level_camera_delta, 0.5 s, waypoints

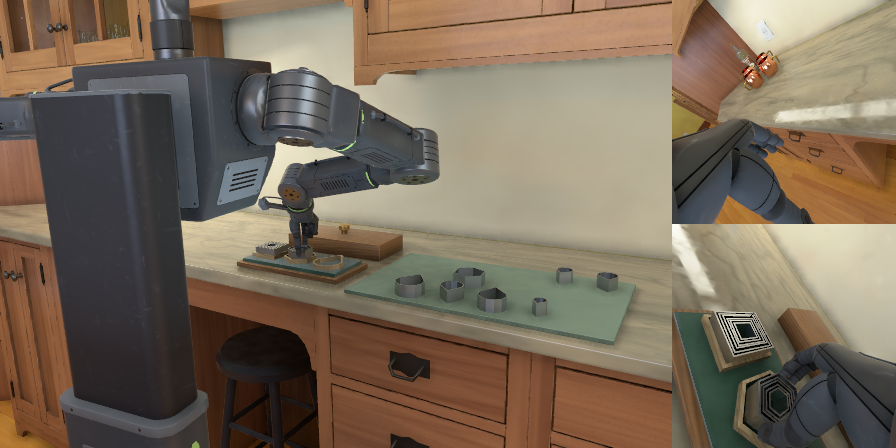R -99 353 1302, 1 100 0, 7 0 100, 47, tips 12 10 104, 20 70 105, 5 70 105, -8 35 48, -18 34 43. L -648 203 1336, 0 100 0, 33 0 -94, 81, tips 13 10 103, 18 -89 104, 3 -90 105, -11 -90 102, -24 -88 86. Base. Camera 403, -1 22 98, 100 3 0

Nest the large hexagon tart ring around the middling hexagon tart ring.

R500504500500500500503t500498500i500503500m500502500r500500500l500500500 L500500500500500500500 B500500500
